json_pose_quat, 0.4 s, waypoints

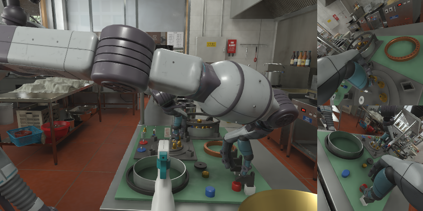R 855 -187 97, 3 -3 -100, -37 93 -4, 44, tips 21 26 153, 30 91 155, 6 91 155. L 719 167 81, 0 1 -100, -60 -80 0, 2, tips 21 -42 153, 24 -73 154, 9 -56 78. Camera 530 -848 466, 8 97 -22, 100 -9 1
{"right": {"position": [0.855, -0.187, 0.097], "rotation": [0.013, -0.187, 0.982, -0.018], "gripper": 0.044, "thumb": [0.021, 0.026, 0.153], "index": [0.030, 0.091, 0.155], "middle": [0.006, 0.091, 0.155]}, "left": {"position": [0.719, 0.167, 0.081], "rotation": [0.003, -0.948, 0.318, 0.003], "gripper": 0.002, "thumb": [0.021, -0.042, 0.153], "index": [0.024, -0.073, 0.154], "middle": [0.009, -0.056, 0.078]}}

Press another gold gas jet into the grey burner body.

{"right": {"position": [0.854, -0.188, 0.063], "rotation": [-0.002, -0.195, 0.981, 0.009], "gripper": 0.052, "thumb": [0.019, 0.019, 0.154], "middle": [0.006, 0.090, 0.154]}, "left": {"position": [0.719, 0.167, 0.076], "rotation": [0.003, -0.948, 0.317, 0.004], "gripper": 0.000, "thumb": [0.023, -0.053, 0.149], "index": [0.026, -0.062, 0.151]}}
